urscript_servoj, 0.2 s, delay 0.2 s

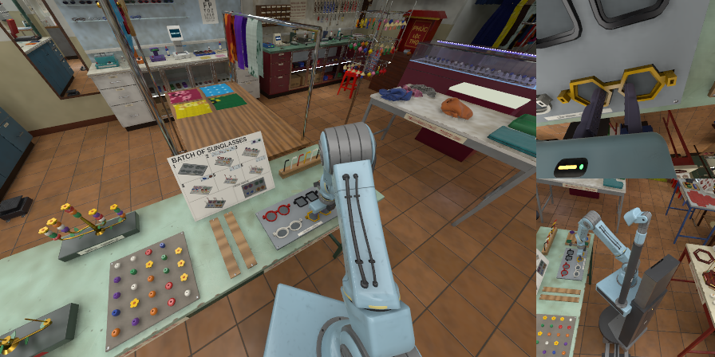R joints -25 48 -21 111 28 31 106, 534 84 16, 1 0 -100, 69 -72 1, 30. Torso joints 551. Base. Head 15 46. Camera 18 205 713, 67 18 -72, 26 -97 0
servoj([-0.4407, 0.8340, -0.3638, 1.9434, 0.4918, 0.5383, 1.8544])
rq_move(148)
set_torso([0.551])
set_base([0.000, 0.000, 0.0000])
set_head([0.2584, 0.8019])

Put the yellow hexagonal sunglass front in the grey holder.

servoj([-0.4482, 0.8183, -0.3769, 1.9458, 0.4783, 0.5551, 1.8556])
rq_move(146)
set_base([0.000, 0.000, -0.0001])
set_head([0.2556, 0.8021])
